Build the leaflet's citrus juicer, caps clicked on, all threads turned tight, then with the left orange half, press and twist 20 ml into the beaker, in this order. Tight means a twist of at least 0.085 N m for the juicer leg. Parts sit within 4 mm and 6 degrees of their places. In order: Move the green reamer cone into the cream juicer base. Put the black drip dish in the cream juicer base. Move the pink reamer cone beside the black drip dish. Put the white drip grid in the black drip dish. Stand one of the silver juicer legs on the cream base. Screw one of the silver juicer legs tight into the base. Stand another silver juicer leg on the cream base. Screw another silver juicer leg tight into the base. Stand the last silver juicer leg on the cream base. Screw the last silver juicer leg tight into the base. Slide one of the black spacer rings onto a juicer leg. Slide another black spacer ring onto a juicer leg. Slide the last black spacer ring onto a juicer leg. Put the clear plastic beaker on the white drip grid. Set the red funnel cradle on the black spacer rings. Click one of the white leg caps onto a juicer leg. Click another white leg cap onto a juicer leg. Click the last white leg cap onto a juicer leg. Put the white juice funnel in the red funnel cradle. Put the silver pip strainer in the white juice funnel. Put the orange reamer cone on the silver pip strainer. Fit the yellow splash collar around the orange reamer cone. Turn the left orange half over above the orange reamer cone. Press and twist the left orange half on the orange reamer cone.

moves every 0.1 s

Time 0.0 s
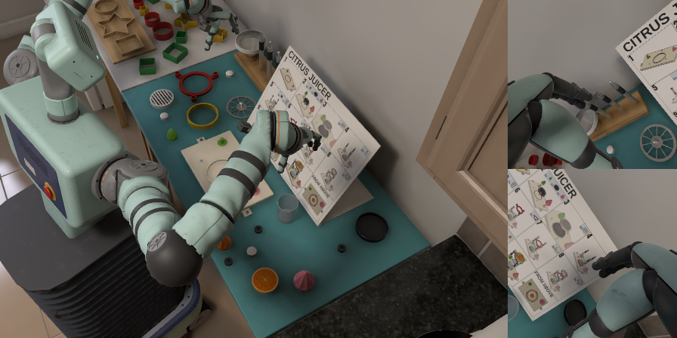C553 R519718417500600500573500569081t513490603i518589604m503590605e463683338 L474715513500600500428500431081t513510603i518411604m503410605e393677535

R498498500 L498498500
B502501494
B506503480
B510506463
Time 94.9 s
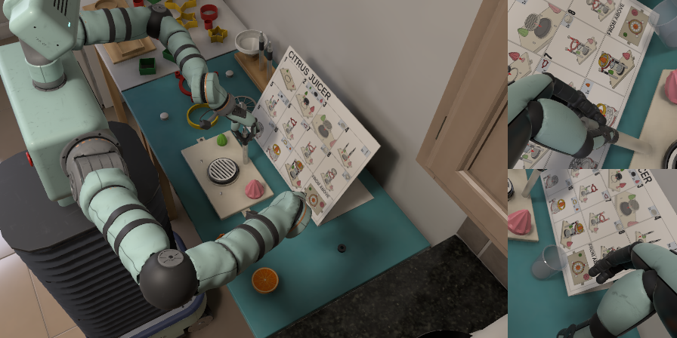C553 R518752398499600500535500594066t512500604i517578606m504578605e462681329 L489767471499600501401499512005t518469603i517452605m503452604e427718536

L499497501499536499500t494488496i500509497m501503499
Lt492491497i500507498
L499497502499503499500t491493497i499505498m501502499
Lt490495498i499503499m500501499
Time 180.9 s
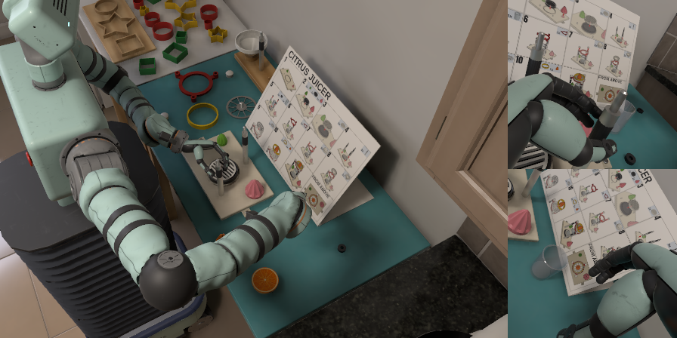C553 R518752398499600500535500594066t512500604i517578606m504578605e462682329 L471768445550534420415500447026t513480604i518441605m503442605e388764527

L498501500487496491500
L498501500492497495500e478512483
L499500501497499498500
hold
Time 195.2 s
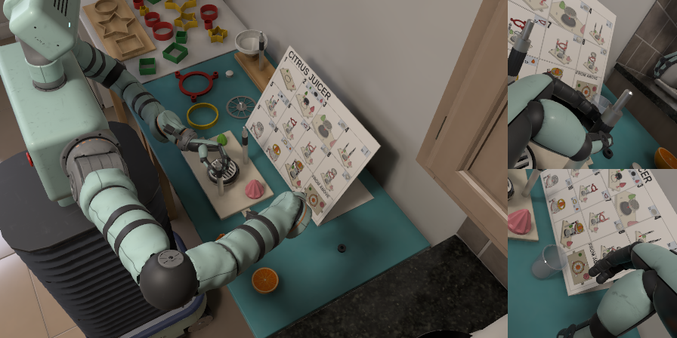C553 R518752397499600500535500594066t512500604i517578606m504578605e462681329 L472769444530522407405500469010t513472604i517451605m504450605e388761533

L501498504500518500500
L501498505500518500500
L501498505500517500500
L502497505500517500500
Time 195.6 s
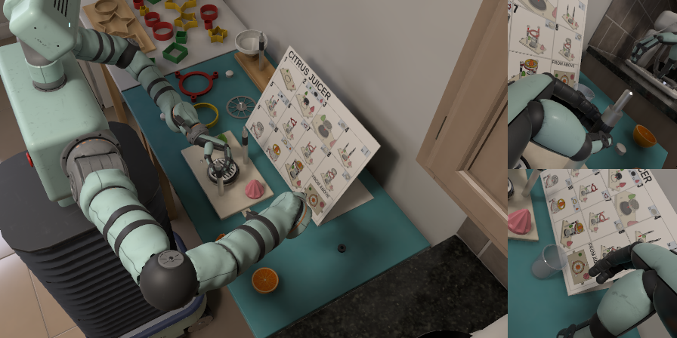C553 R518752397499600500535500594066t512500604i517578606m504578605e462681329 L472769445505522403400500495010t513472604i517451605m504450605e399749541

L502497506501517500500
L502497506501517500500
L503497506500516500500
L503497507500514499500
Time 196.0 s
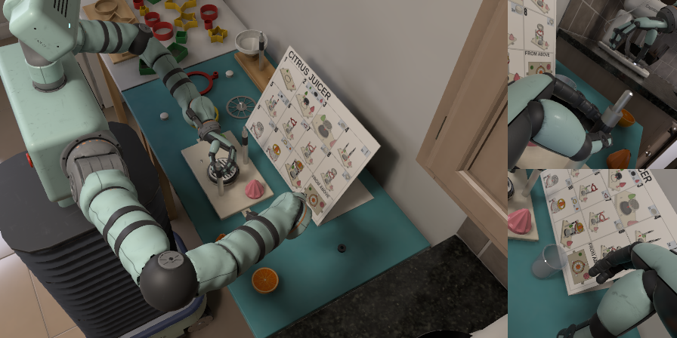C553 R518752397499600500535500594066t512500604i517578606m504578605e462681329 L472768445481522404402500520010t513472604i517451605m504450605e411738543

L502497507500508500500e511490497
hold
hold
hold
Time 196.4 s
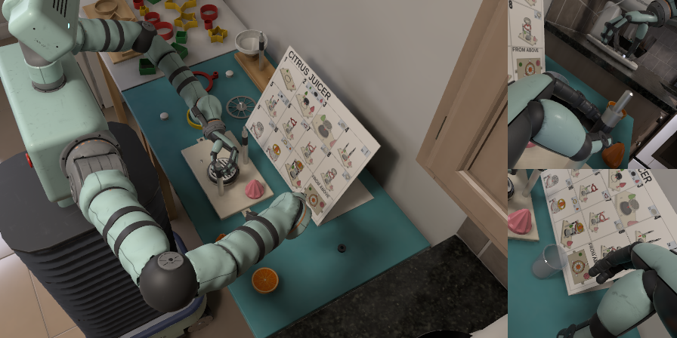C553 R518752397499600500535500594066t512500604i517578606m504578605e462681329 L472768445474522406404500527010t513472604i517450605m504450605e413736542

Lt502484494i500511496m500506497
L501497507500500499500t499500500i500501500m500501500
Lt500501500i500499500m500499500
Lt500501500i500499500m500498500
Lt500502500i500498500m500497500
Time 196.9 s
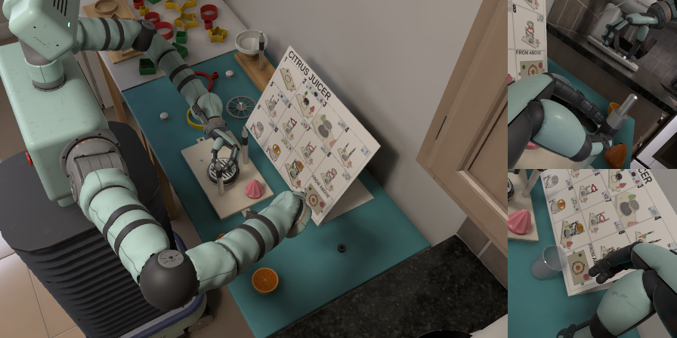C553 R518752398499600500535500594066t512500604i517578606m504578605e462681329 L473768447474522406404501527013t512474604i517449605m504449606e413735542

Lt500503500i500497500m500497500
Lt500506500i500493500m500494500
hold
Li501496500
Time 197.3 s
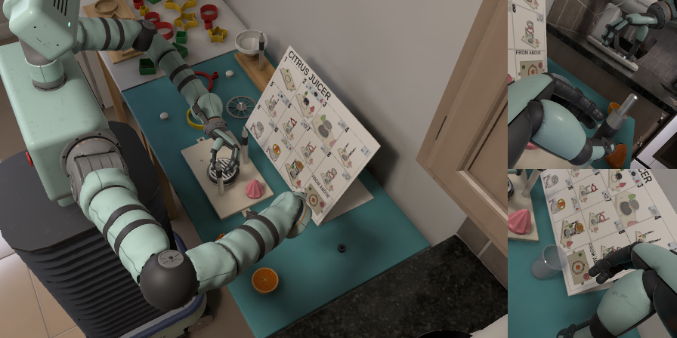C553 R518752397499600500535500594066t512500604i517578606m504578605e462681329 L473768446474522406404501527024t512479604i517443606m504443606e413735542

hold
hold
hold
L498499499500497500500
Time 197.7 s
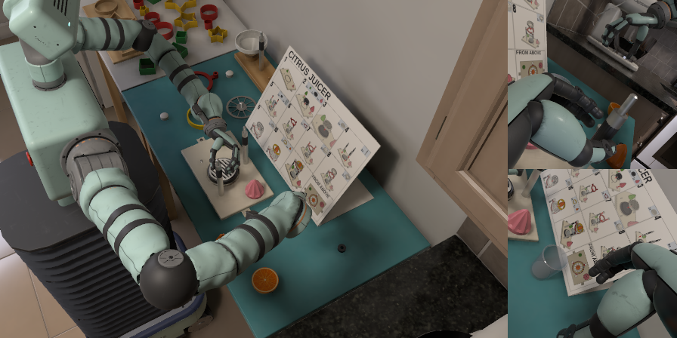C553 R518752398499600500535500594066t512500604i517578606m504578605e462681329 L473768446474522406404501527026t512480604i518442606m504441606e413735542

L496499498500491500500
L495499498500486500500
L495499498500483500500
L495499498500483500500
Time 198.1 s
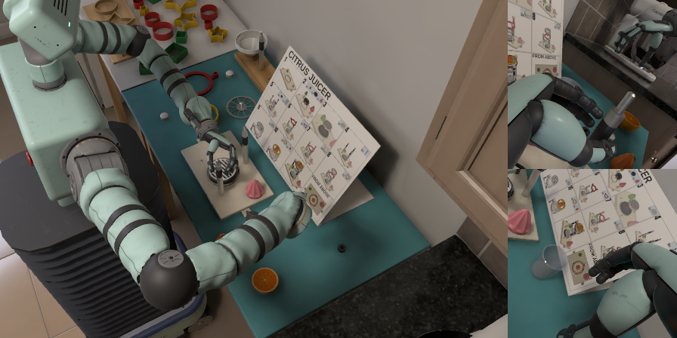C553 R518752398499600500535500594066t512500604i517578606m504578605e462681329 L472768445492522403400500509026t512480604i518442606m504441606e406742543

L496499498500483500500
L496499498499483500500
L496499499499483500500
L496499499500483499500
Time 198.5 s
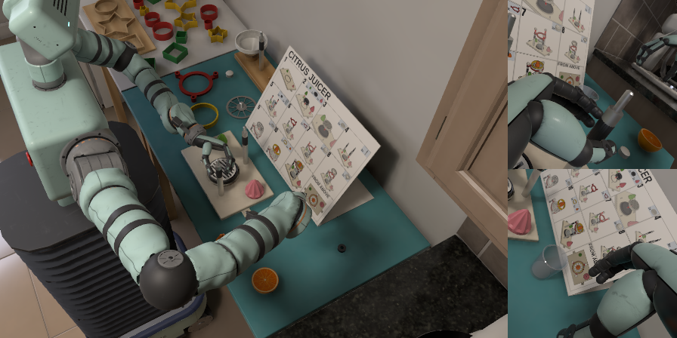C553 R518752398499600500535500594066t512500604i517578606m504578605e462681329 L472768445516522404401500483026t512480604i518442606m504441606e394754539

L496499499500483499500e473528477
L496499499500482500500e474527473
L496499499500482500500
L497498499499483499500
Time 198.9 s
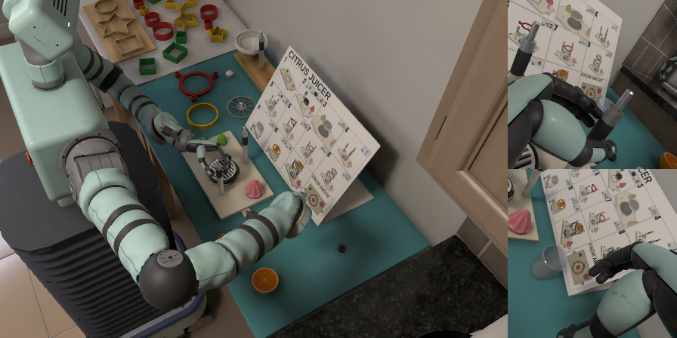C553 R518752398499600500535500594066t512500604i517578606m504578605e462681329 L471769445541523412409500458026t512480604i518442606m504441606e383766527

L497498499499485499500
L497499499500489500500
L498499499500494500500
hold
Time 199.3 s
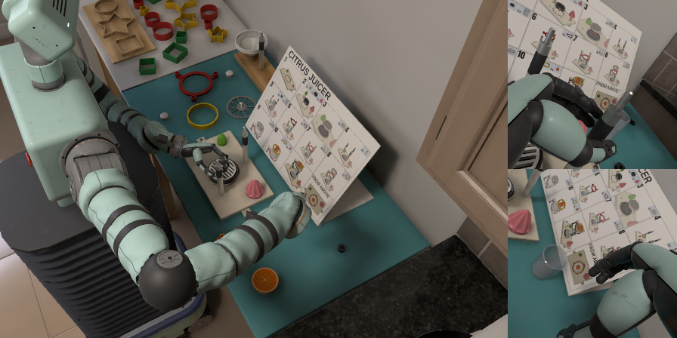C553 R517752397499600500535500594066t512500604i517578606m504578605e462681329 L471769445555522419417500444026t512480604i518442606m504441606e375772516

hold
hold
L499497500t501497500i500502500m500502500
L499497500500501500500t501490498i500507498m500504498
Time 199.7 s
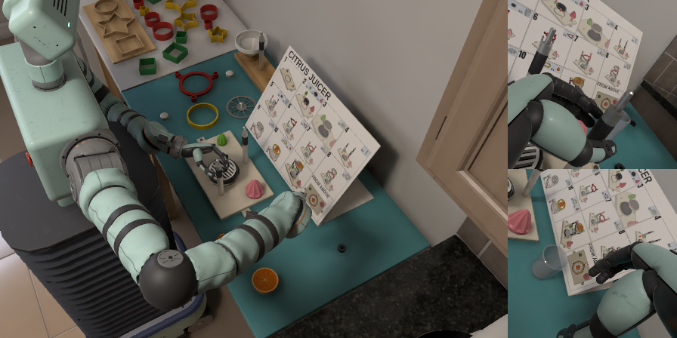C553 R518752398499600500535500594066t512500604i517578606m504578605e462681329 L471768444555522420417500444025t512480604i518442606m504442606e375772516

Lt500495500i500505500m500506500
Lt500497500i500504500m500505500
Lt500504501i500503501m500504501
Li500505500m500505500
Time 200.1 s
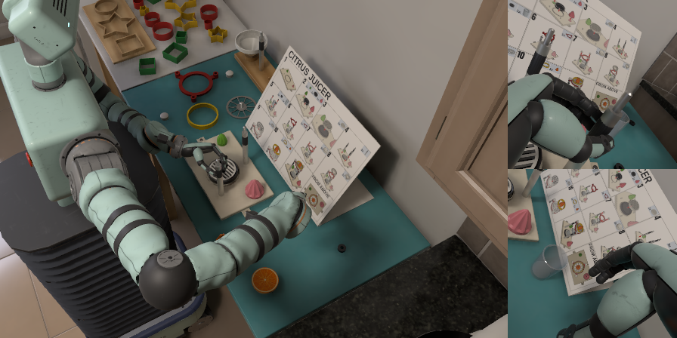C553 R518752397499600500535500594066t512500604i517578606m504578605e462681329 L471768444554522419417500444015t513475604i518448605m504448606e375772516

Li500505500m500503500
Lt500495499i500504499m500502499
Lt502482495i499511496m500506497
Lt503472489i499517492m500509495
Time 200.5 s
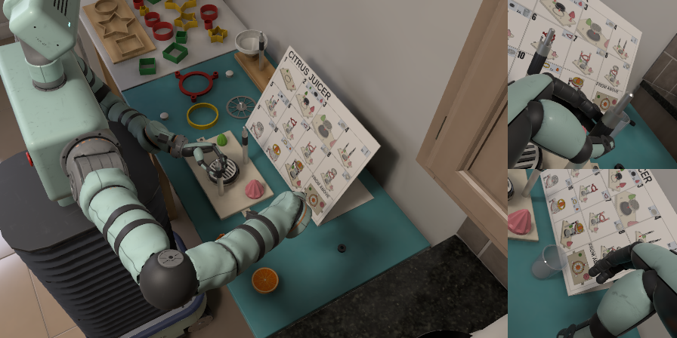C553 R518752398499600500535500594066t512500604i517578606m504578605e462681329 L472768445554522419417500444012t513474604i518451606m503450605e375772516

Lt503471487i498520490m501511495
L498498501500501500500t503471487i497521490m501512495
L498498501500506500500i496520490
L499498502500512499500e520485530
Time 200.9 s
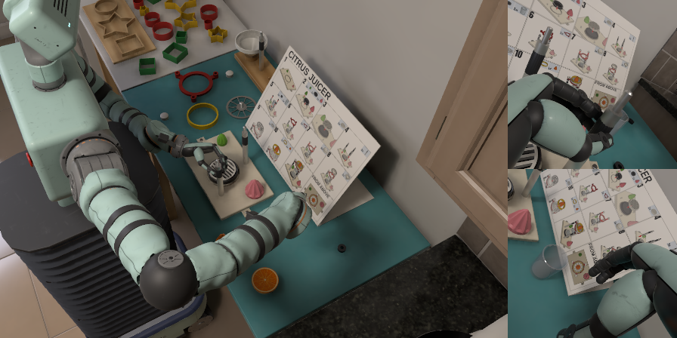C553 R518752397499600500535500594066t512500604i517578606m504578605e462681329 L472768444551522417415500447010t513472604i518451605m504450605e377771519

L500498503500516499500m500512494
L500498504500517500500
L500498504500517500500
L500498504500518500500
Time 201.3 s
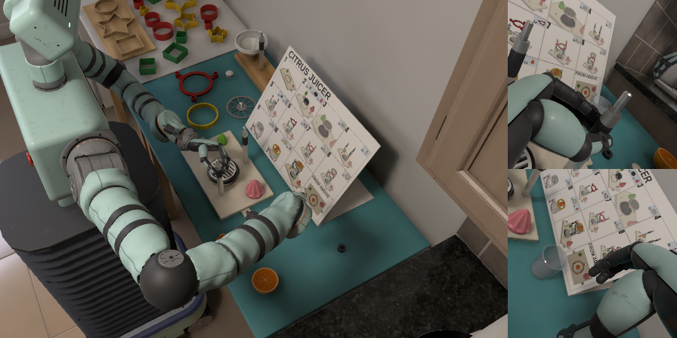C553 R518752397499600500535500594066t512500604i517578606m504578605e462681329 L472768444530522407405500469010t512473604i516451605m504450605e388761533

L500498505500518500500
L500498505500517500500
L501498505501517500500
L501498506501517500500
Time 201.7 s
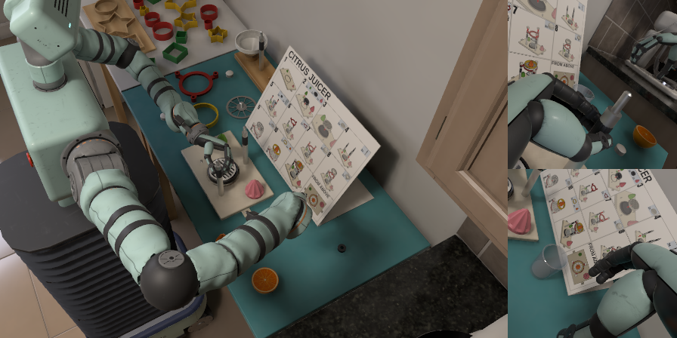C553 R518752397499600500535500594066t512500604i517578606m504578605e462681329 L472768444505522403400501495010t512473604i516451605m504450605e400749541

L501498506500517500500
L502498506500517500500
L502497506501517500500
L502497506501514500500
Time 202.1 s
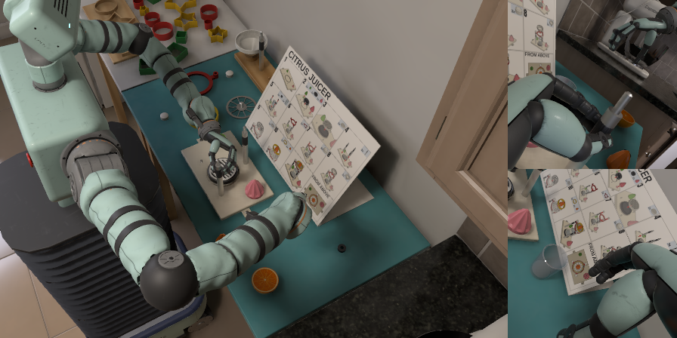C553 R518752397499600500535500594066t512500604i517578606m504578605e462681329 L472768445480522405402501520010t512473604i516451605m504450605e411737543

L501497506500508500500
L500497507500503500500
hold
L500498506
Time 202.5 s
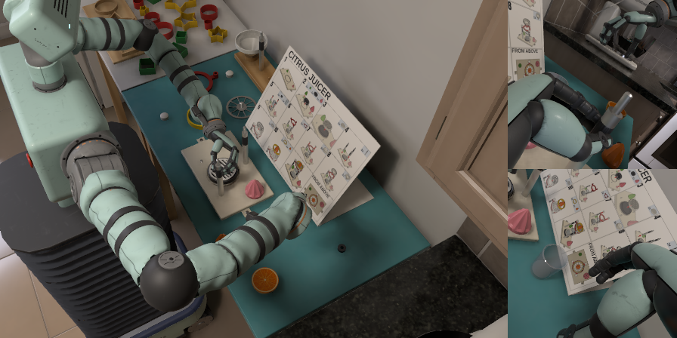C553 R518752397499600500535500594066t512500604i517578606m504578605e462681329 L472768445473522406404500528010t512473604i516451605m504450605e414734542

hold
Lt503478491i501517493m500509496
Lt501492498i500506498m500503499
Lt500501500i498500500m500499500
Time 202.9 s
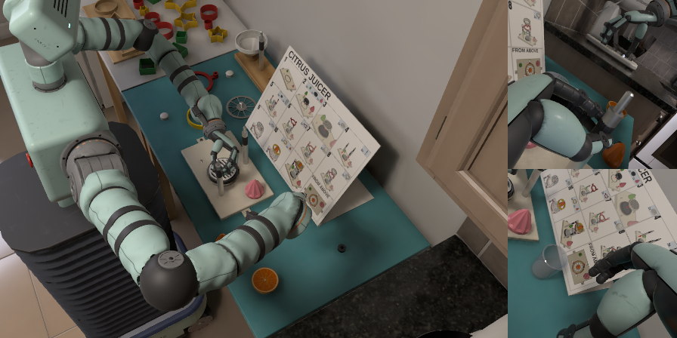C553 R518752397499600500535500594066t512500604i517578606m504578605e462681329 L472768445473522406404500528011t513473604i520450606m504450606e414735542

Lt499501500i496499500
Lt499502499i499499499m500498499
Lt500502500i499498500m500497500
L499498500t500505500i499494499m500494500
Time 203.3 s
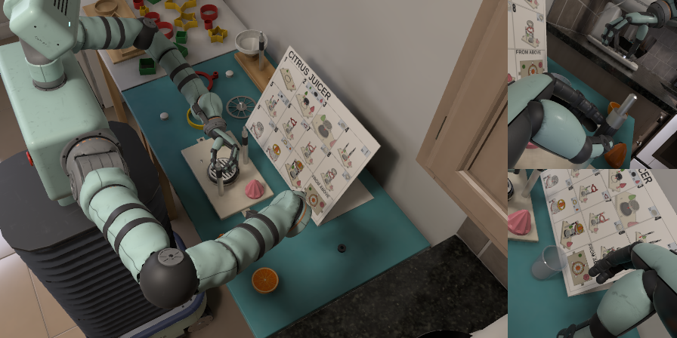C553 R518752398499600500535500594066t512500604i517578606m504578605e462681329 L473768447473522406404500527015t512475604i516448606m504447605e414734543

Lt500505500i500493500m500494500
Lt500504500i501495500
Li502498500
L498499500500499500500
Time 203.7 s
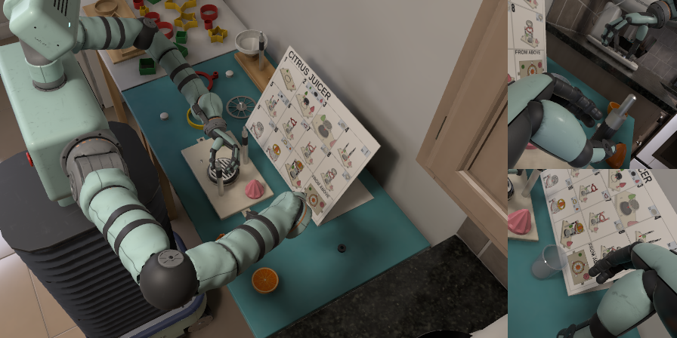C553 R518752398499600500535500594066t512500604i517578606m504578605e462681329 L473768446473522406404500528026t512480604i517442605m504442605e414734543

L497499499500494500500
L496499498500488500500
L496499498500484500500
L495499498500483500500
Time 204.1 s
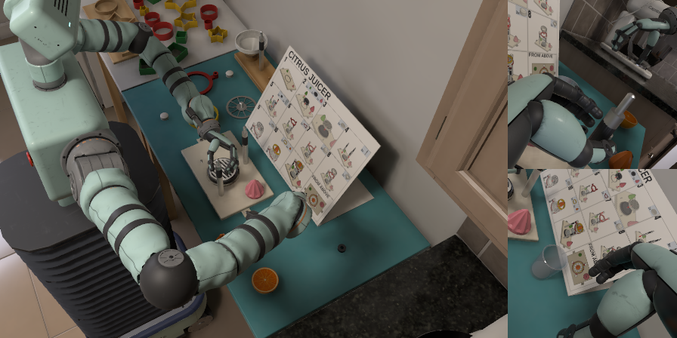C553 R518752398499600500535500594066t512500604i517578606m504578605e462681329 L472768445488522403401500512026t512480604i518442605m504441605e408740543

L495499498500483499500
L496499498500483499500
L496499499500483500500
L496499499499483500500e472529482
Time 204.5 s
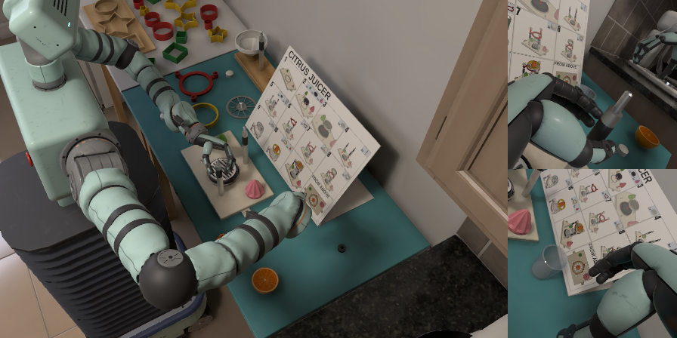C553 R518752398499600500535500594066t512500604i517578606m504578605e462681329 L472768445513523404401500487026t512480604i518442605m504441605e396753540

L496499499499483499500
L496499499500483499500
L496499499500483500500
L496498499499483500500
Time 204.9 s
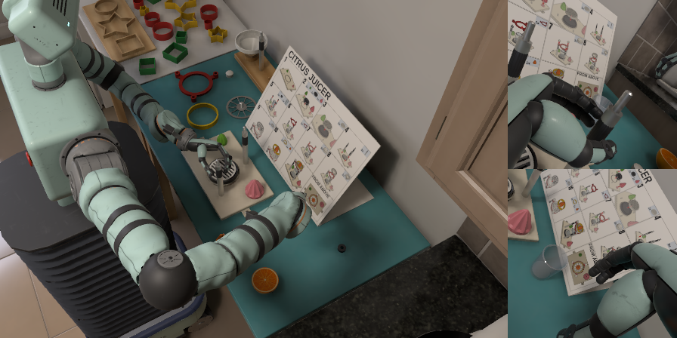C553 R518752397499600500535500594066t512500604i517578606m504578605e462681329 L471768445537523410407500462026t512480604i518442605m504441605e384765529

L497498498499483500500e475522464
L497499498500486499500
L498499499500492499500
L498499500500497500500
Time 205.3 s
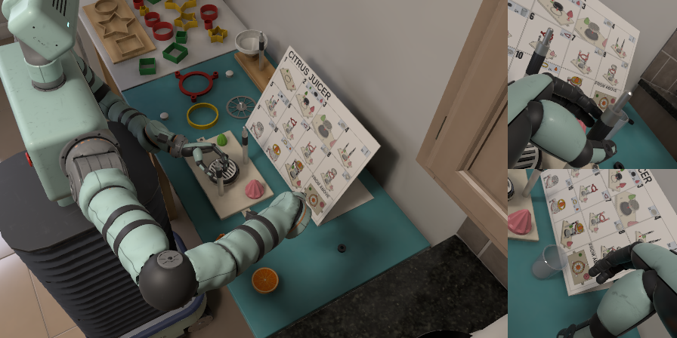C553 R517752397499600500535500594066t512500604i517578606m504578605e462681329 L471768444554522419417501445026t512480604i518442605m504441605e375772517

hold
L499498500
Lt500498500i500502500m500503500
Lt501496500m500501500
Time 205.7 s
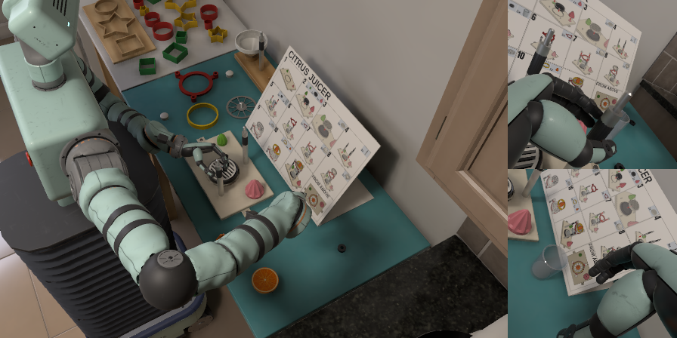C553 R518752398499600500535500594066t512500604i517578606m504578605e462681329 L471768444554523419417500444024t512479604i518443605m504443605e375772516

Lt501488497i500507498m500504498
L499498500499499500500t500497500i500504500m500504500
Lt500498501i500503501
Lt500505501i500502501m500503501
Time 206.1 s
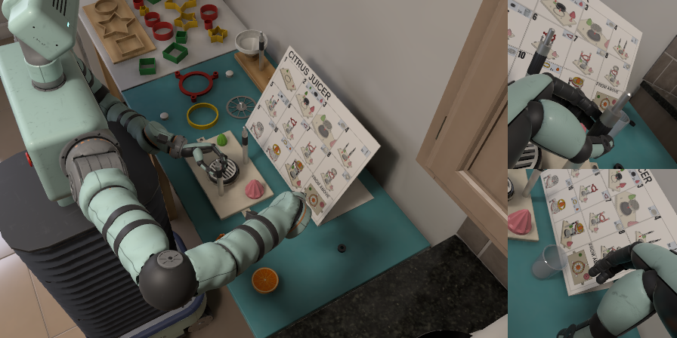C553 R518752397499600500535500594066t512500604i517578606m504578605e462681329 L471768444555522419417500444015t513475604i518447606m504447605e375772515

Li500505500m500505500
Li500506500m500505500
Lt500497499i500502499m500501499
L498499500t501484496i499509496m500504497
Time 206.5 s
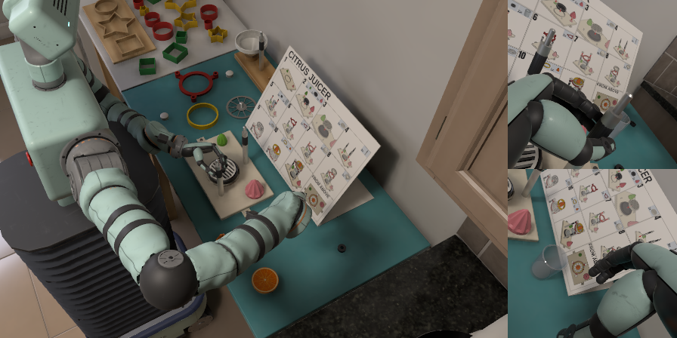C553 R518752398499600500535500594066t512500604i517578606m504578605e462681329 L472768445555522419417500443014t513476604i518450606m504449605e375772515

Lt503474491i499516493m500507496
Lt503471487i499520490m500510495
L498499501500501500500t503473488
L499498502500507500500i499520490m500511495
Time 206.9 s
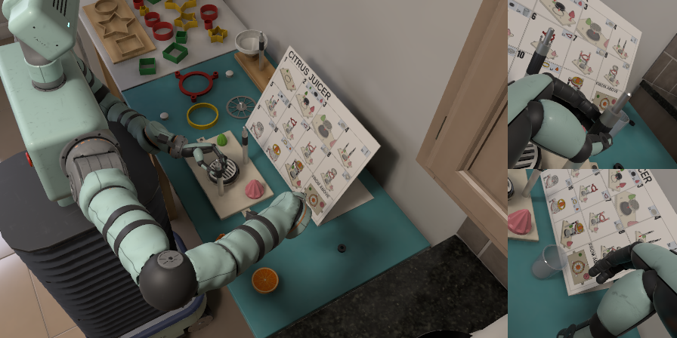C553 R518752397499600500535500594066t512500604i517578606m504578605e462681329 L472768444553522418416500445010t513472603i517451605m504449605e375772516

L499499502500513500500
L500499503500516500500
L500499503500517500500
L500499503500517500500
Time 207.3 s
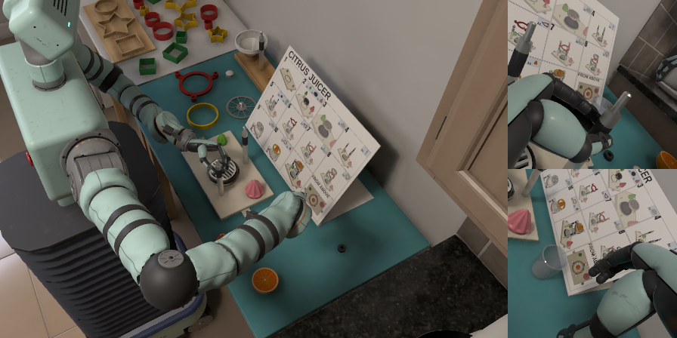C553 R518752398499600500535500594066t512500604i517578606m504578605e462681329 L472768444533522408406500466010t512473604i516451605m503450604e384765529

L500499504500517500500
L500499504500517500500
L500498505501518500500
L501498505501518500500
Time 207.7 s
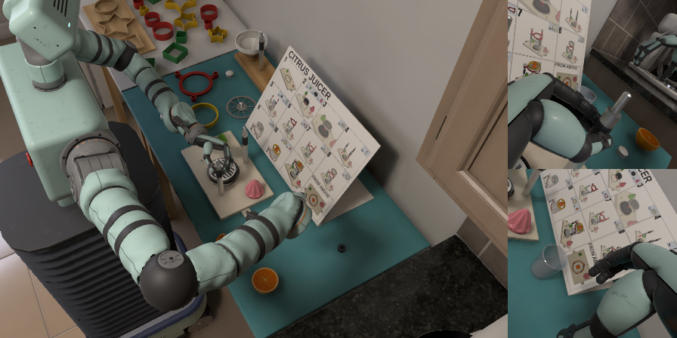C553 R518752397499600500535500594066t512500604i517578606m504578605e462681329 L472768444508522403400501492010t512473604i516451605m503450604e396752540

L501498505500517500500
L501498506500517500500t503472487m501510496
L502498506500517500500
L502498506501516500500
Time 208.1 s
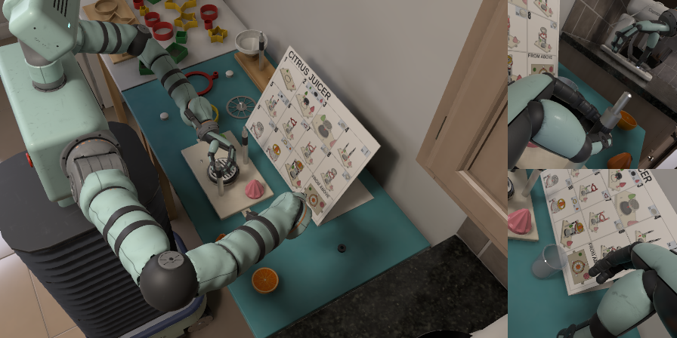C553 R518752397499600500535500594066t512500604i517578606m504578605e462681329 L472768444484522404401501517010t512473604i516451605m503450605e408740543

L502498506501514500500
L502498507500509501500
L501498507
hold
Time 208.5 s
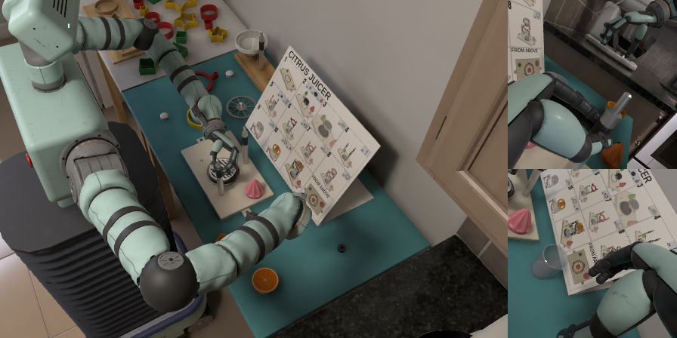C553 R518752397499600500535500594066t512500604i517578606m504578605e462681329 L472768445473522406404500528010t512473604i516451605m503450605e415734542

hold
Lt501485495i501511496m500505498
Lt500501500i500501500m500501500
Li500499500m500499500
Lt500501500i499499500m500499500
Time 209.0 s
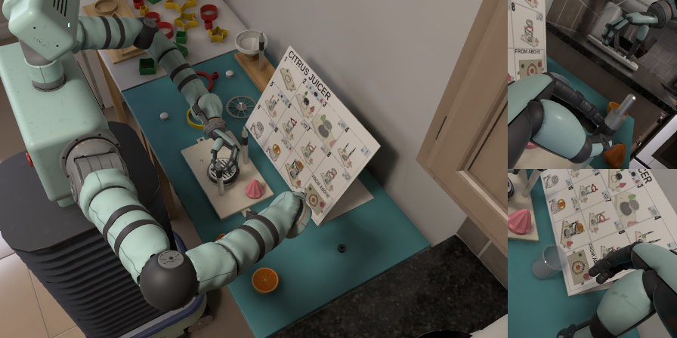C553 R518752398499600500535500594066t512500604i517578606m504578605e462681329 L473768446473522406404500527012t512474604i516449605m503449605e414733542

Lt500502500i499498500m500497500
Lt500503500i499497500m500497500
Lt500506500i501494500m500493500
hold
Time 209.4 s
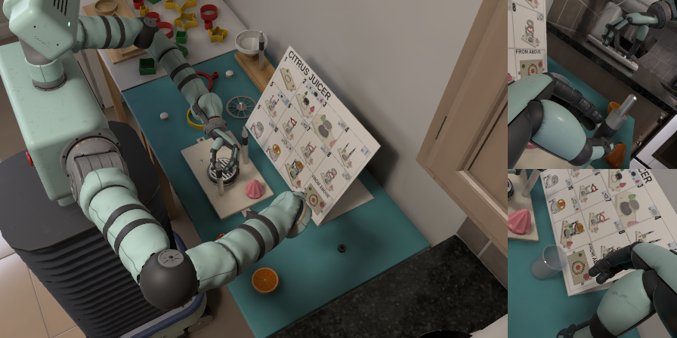C553 R518752398499600500535500594066t512500604i517578606m504578605e462681329 L473768446473522406404500527022t512478604i516445605m503444605e415733542

Li502496500
hold
L498499500500496499500
L496499498500490499500
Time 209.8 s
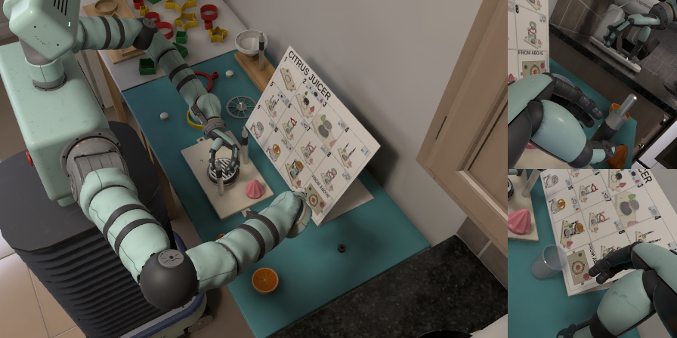C553 R518752398499600500535500594066t512500604i517578606m504578605e462681329 L473768446478522405403501523026t512480604i517442605m503441606e414734543

L495499497500486500500t501500501
L495499498500484500500
L495499498500483500500
L496499498500483500500
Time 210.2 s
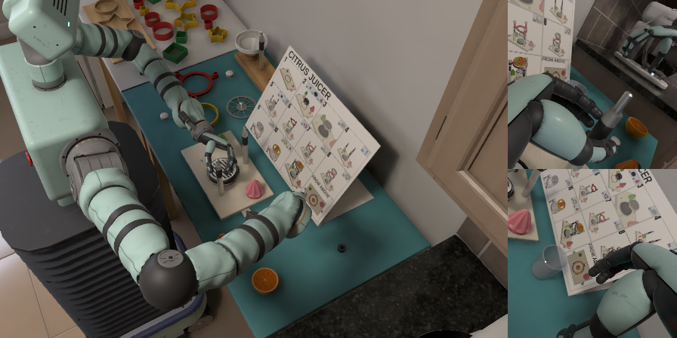C553 R518752398499600500535500594066t512500604i517578606m504578605e462681329 L472768445501523403400500499027t513480605i517442605m503441606e403745543

L496499499500483500500e472531487
L496499499500483499500e472531483
L496498499499483499500
L496498499499483500500
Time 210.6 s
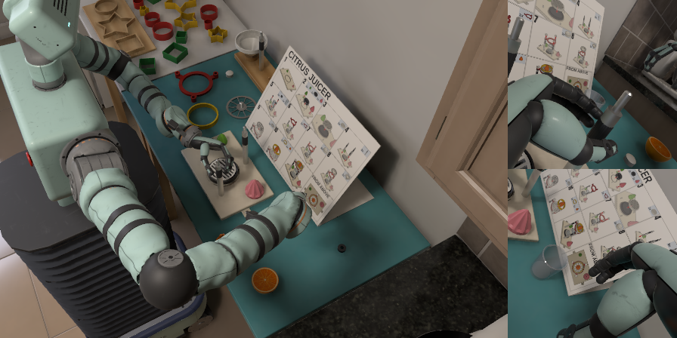C553 R518752398499600500535500594066t512500604i517578606m504578605e462681329 L472768445526522406404500474026t513480605i517442605m503441606e391758536

L496499499500483500500
L496499499500482499500
L497498499499483499500e473524462
Re500503499 L497498498499484500500
